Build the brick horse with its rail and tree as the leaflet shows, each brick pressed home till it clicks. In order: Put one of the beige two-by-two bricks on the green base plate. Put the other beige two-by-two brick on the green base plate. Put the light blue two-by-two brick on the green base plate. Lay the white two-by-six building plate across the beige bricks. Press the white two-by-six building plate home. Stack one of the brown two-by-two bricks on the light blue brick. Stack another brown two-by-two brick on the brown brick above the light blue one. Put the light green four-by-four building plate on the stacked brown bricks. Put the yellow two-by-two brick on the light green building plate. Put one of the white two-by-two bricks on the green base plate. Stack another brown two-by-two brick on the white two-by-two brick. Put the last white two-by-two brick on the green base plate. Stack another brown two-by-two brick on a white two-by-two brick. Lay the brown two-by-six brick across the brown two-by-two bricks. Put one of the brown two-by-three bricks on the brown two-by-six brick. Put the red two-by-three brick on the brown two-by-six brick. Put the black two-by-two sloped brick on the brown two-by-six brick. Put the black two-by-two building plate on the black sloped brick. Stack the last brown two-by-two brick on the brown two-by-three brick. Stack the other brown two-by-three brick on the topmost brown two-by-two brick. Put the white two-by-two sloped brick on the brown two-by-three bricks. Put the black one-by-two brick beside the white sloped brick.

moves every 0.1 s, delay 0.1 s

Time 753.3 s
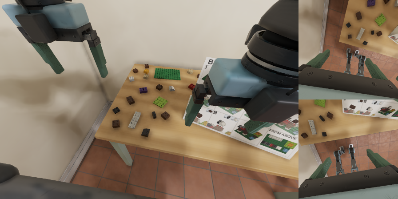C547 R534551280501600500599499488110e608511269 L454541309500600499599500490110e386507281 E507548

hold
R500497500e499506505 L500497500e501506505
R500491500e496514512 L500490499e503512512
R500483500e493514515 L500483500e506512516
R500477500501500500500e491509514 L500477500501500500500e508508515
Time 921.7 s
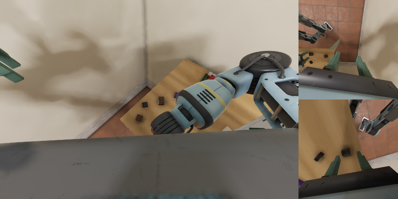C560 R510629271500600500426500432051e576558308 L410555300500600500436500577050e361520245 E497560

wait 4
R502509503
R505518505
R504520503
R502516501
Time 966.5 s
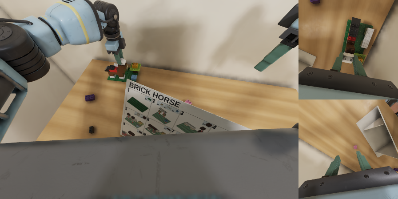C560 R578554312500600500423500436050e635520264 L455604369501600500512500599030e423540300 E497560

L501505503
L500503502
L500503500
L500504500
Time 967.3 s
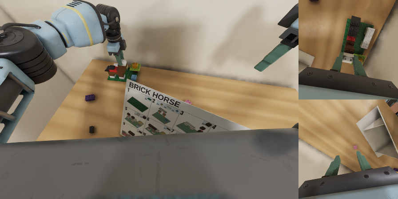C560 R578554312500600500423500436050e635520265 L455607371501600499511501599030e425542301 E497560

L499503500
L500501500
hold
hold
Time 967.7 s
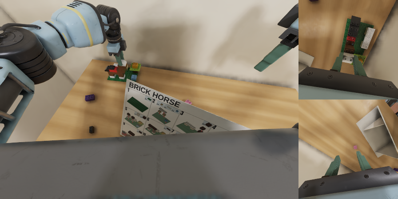C560 R578554312500600500423500436050e635520264 L455607370500600499511501599030e425542301 E497560

L500500500500500500520
hold
hold
hold
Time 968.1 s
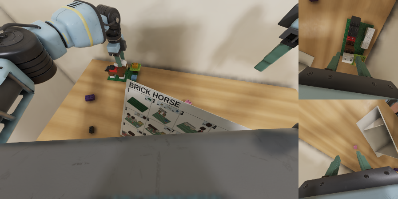C560 R578554312500600500423500436050e635520264 L456607370500600499511501599051e425542300 E497560

L500498500
L499485499
L498472496
L494472485500498500500
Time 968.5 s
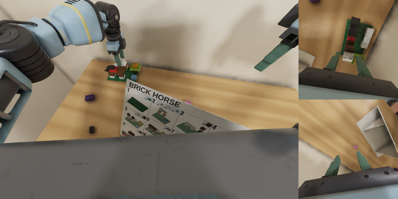C560 R578554312500600500423500436050e635520264 L455603370500600499511501599050e425541300 E497560

L489480473500497500500
L485491464500496500500e452485486
L483503457500495500500e451488482
L481513452499494500500e452497480
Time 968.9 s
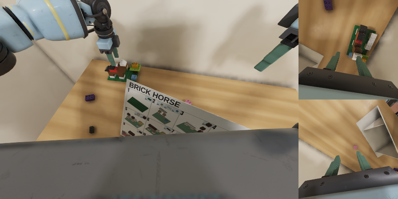C560 R578554312500600500423500436050e635520264 L451596358500600500506500600050e410533296 E497560

L481517451499494500500e455502478
L481519452499494500500e461503478
L481517453500494500500
L481519452500493500500
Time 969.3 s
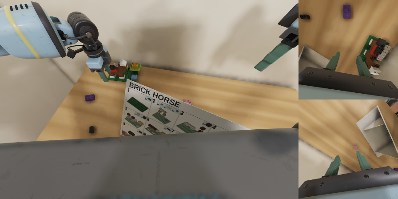C560 R578554312500600500423500436050e635520264 L443603337500600500497500600050e391533287 E497560

L481519452499493500500
L481518453499494500500
L481518452500494500500
L481518452500493500500e473506470
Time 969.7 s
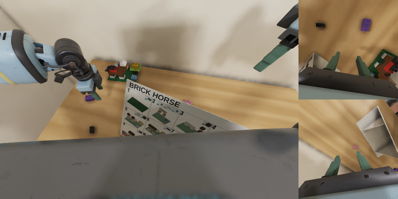C560 R578555312500600500423500436050e635520264 L436611317500600500488500599050e377535275 E497560

L482517453499494500500e477506471
L482518453499494500500e478510469
L482519454500494500500e478511466
L483522458500495500500e482510469
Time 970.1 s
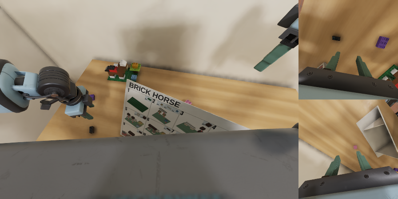C560 R578554312500600500423500436050e635520264 L428618296500600500478500598050e366539262 E497560

L487525466500496500500e488512476
L491523478
L496515491499499500500
L499508499
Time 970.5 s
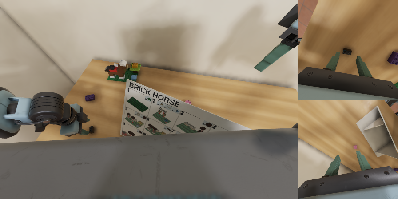C560 R578554312500600500423500436050e635520264 L424628283500600500474500596050e360543251 E497560

hold
L500501500
hold
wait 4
L500509499
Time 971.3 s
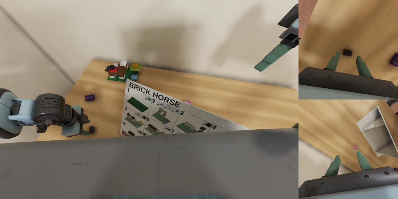C560 R578554312500600500423500436050e635520264 L424629283500600500473500596050e360544251 E497560

L501519499
L501520499
L500515500
L500508500
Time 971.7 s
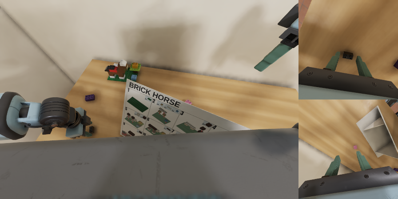C560 R578554312500600500423500436050e635520264 L424635282500600500473500596050e361547252 E497560

hold
hold
L500500500500500500460
L500500500500500500460
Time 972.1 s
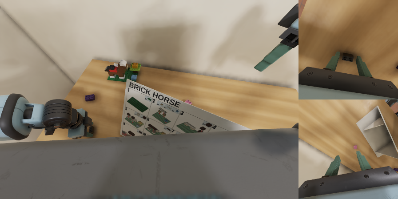C560 R578554312500600500423500436050e635520264 L424637282500600500473500596050e362548253 E497560

L500500500500500500460
L500500500500500500467
L500498500
L501487503
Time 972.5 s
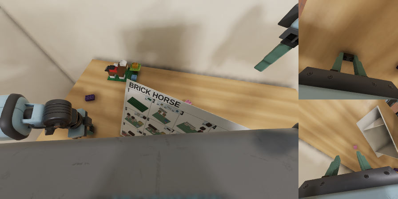C560 R578554312500600500423500436050e635520264 L424637282500600500473500596030e362548253 E497560

L502474508e500487501
L507468521500502500500
L511469533500504500500
L515474542500505500500
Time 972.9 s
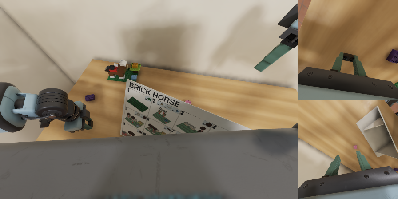C560 R578554312500600500423500436050e635520265 L426626289500600500475500597030e362543254 E497560

L516479545500506500500
L516481547500506500500e523489532
L515482546500506500500e524488530
L516481547501506500500e523489527
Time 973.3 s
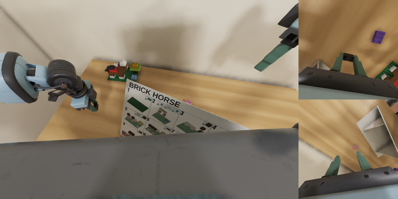C560 R578554312500600500423500436050e635520264 L432617308500600499483501599030e370539267 E497560

L516482547501507500500e525492526
L516482547501507500500e528493526
L516482546500506500500
L515483546500506500500
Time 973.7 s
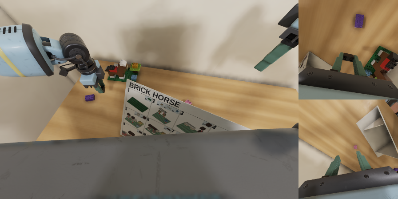C560 R578554312500600500423500436050e635520264 L438609329500600500493500600030e381535279 E497560

L515482546501507500500
L516482546501507500500
L516482547501506500500
L515483546501505500500
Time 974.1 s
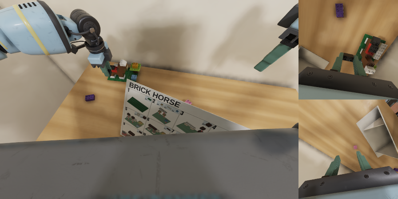C560 R578554312500600500423500436050e635520264 L445602349500600500503500600030e394534289 E497560

L514485545501505500500
L513493541500504501500
L511502535500503501500
L507508521501502500500
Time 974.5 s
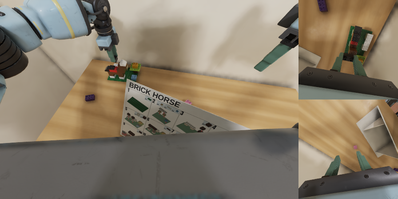C560 R578554312500600500423500436050e635520264 L450597368500600499510501599030e414535298 E497560

L501508508
L498506501
hold
hold
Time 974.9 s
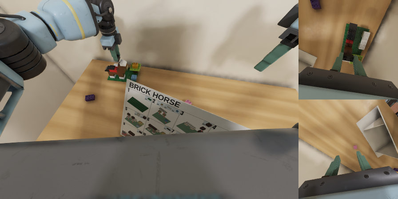C560 R578554312500600500423500436050e635520264 L451600371500600500511500599030e422538300 E497560

hold
hold
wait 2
L499502500500500501500
L498504500499500502500
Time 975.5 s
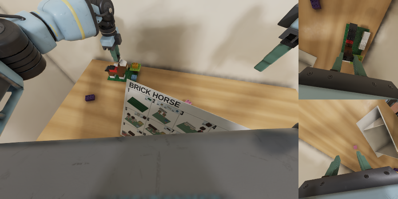C560 R578554312500600500423500436050e635520264 L451600371500600500511500599030e422538300 E497560

L499508500499500502500
L500510500
L501511500
L501509500
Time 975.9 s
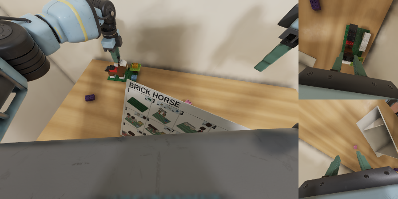C560 R578554312500600500423500436050e635520264 L451603371498600499511501599030e423539300 E497560

L501506500
L500504501
L500503500
L500504500
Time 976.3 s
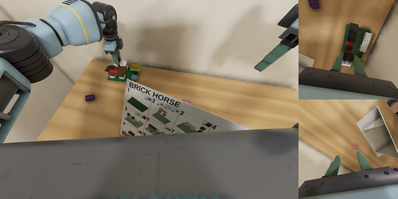C560 R578554312500600500423500436050e635520264 L451606371498600499511501599030e424541300 E497560

L500508500
L499512500500500499500
L499513500
hold
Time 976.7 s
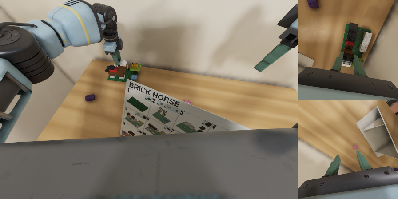C560 R578554312500600500423500436050e634520265 L451606372499600500511500599031e424542301 E497560

L500510500
L500507500
L500506500
hold
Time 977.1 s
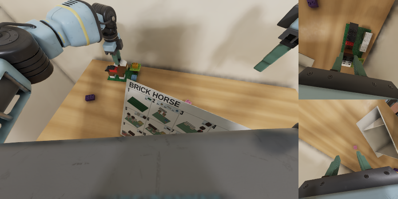C560 R578555312500600500423500436050e635520265 L451606371499600500511500599030e423541301 E497560

hold
L500502500
L500498500
L500497500
L500497500500500501500
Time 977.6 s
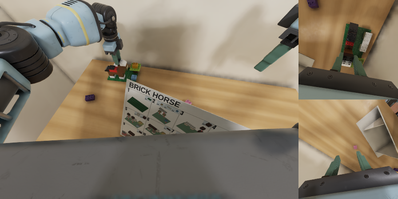C560 R578554312500600500423500436050e635520264 L451606371499600500511501599030e423541300 E497560

L500500499
L501502500
L500503500
L500504500
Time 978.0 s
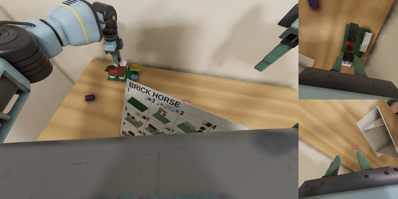C560 R578554312500600500423500436050e635520264 L451606371498600500511501599030e424541300 E497560

L500508500
L500511500
L500510500
hold
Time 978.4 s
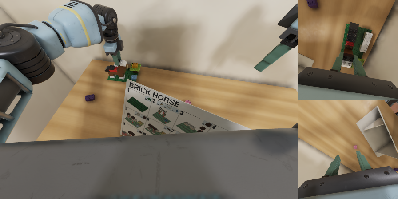C560 R578554312500600500423500436050e635520265 L451607371498600500511500599031e424542301 E497560

L500506500
L500503500
L500502500
hold
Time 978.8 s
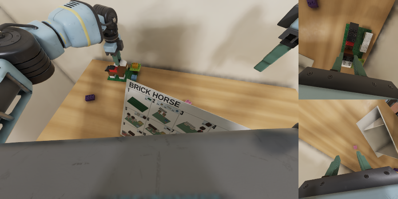C560 R578554312500600500423500436050e635520265 L451607371498600500511501599030e424542301 E497560

hold
L500502500500500500510
hold
hold
hold
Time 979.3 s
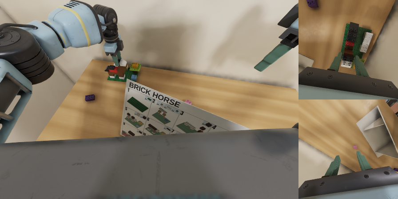C560 R578554312500600500423500436050e635520264 L451607371498600500511501599041e424542300 E497560

L500495500
L501487500
L504485499
L509490499
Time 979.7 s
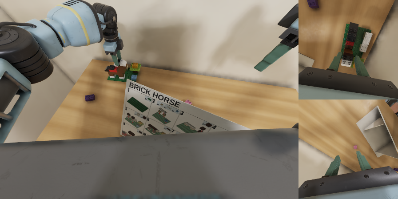C560 R578554312500600500423500436050e635520264 L451605371498600500511501599040e424541300 E497560

L510496499
L506499499
hold
hold
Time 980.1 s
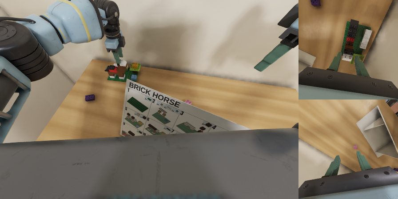C560 R578554312500600500423500436050e635520264 L454602371498600500511501599040e425539300 E497560

L500500500500500500469
hold
hold
hold
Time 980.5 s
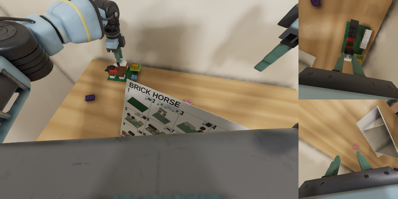C560 R578554312500600500423500436050e635520264 L454602371498600500511501599017e425539300 E497560

hold
L500502500
L500505500
L500509500
L499511500
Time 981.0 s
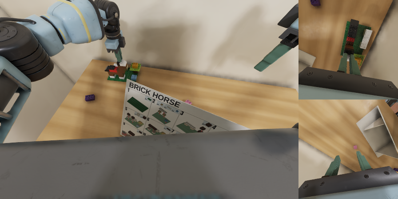C560 R578554312500600500423500436050e635520264 L454603371498600500511501599009e425540301 E497560

L499513500
L499516501499500500500
hold
L499515501
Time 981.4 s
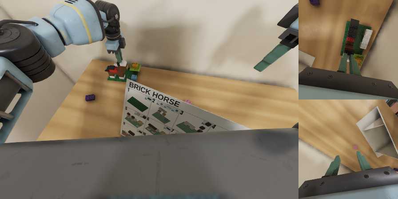C560 R578554312500600500423500436050e634520265 L454604371499600500511500599009e426541301 E497560

L499507500
L500500500
L500498500
hold
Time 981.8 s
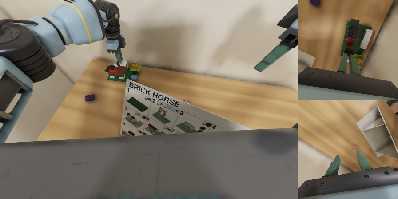C560 R578555312500600500423500436050e635520264 L455604371498600499511501599009e426540301 E497560

hold
hold
L498486497500500500540
L496473492500500500540e484479497
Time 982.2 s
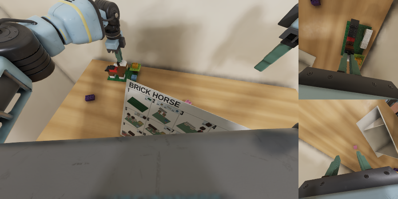C560 R578554312500600500423500436050e635520264 L455603371498600499511501599009e425540301 E497560

L491468481500500500538
L486472469
L482476462500500499500
L481481457
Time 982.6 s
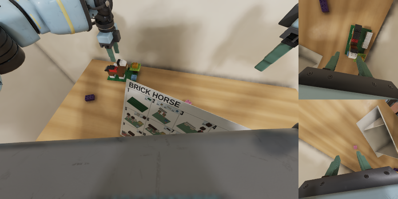C560 R578554312500600500423500436050e634520264 L451591363498600499511501599055e413530297 E497560

L480483455500500499500
L480484455
L483486462
L488490471
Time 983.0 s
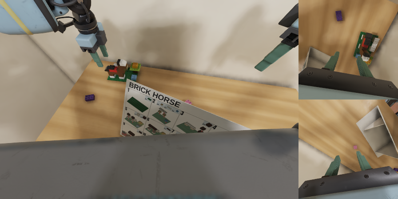C560 R578554312500600500423500436050e635520264 L443583344500600501511500599055e392524287 E497560

L493495483
hold
hold
L500500500500500500500
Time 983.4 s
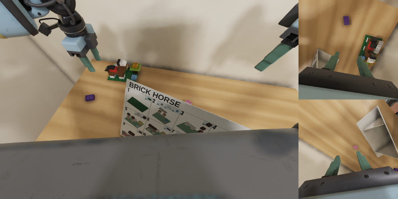C560 R578554312500600500423500436050e635520264 L440580336500600500511500599055e386523282 E497560

L500500500
hold
hold
hold
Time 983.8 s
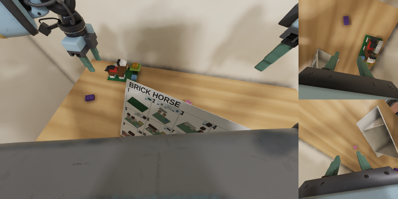C560 R578554312500600500423500436050e635520264 L440580336500600500511500599055e386523282 E497560

hold
hold
hold
hold
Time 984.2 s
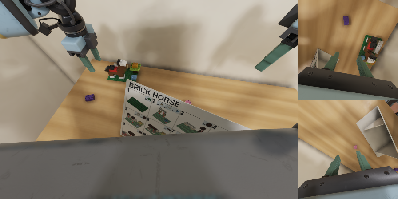C560 R578554312500600500423500436050e635520264 L440580336500600500511500599055e386523282 E497560

hold
hold
hold
hold
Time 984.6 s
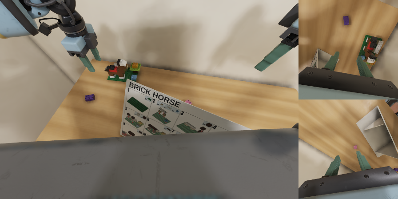C560 R578554312500600500423500436050e635520264 L440580336500600500511500599055e386523282 E497560

done
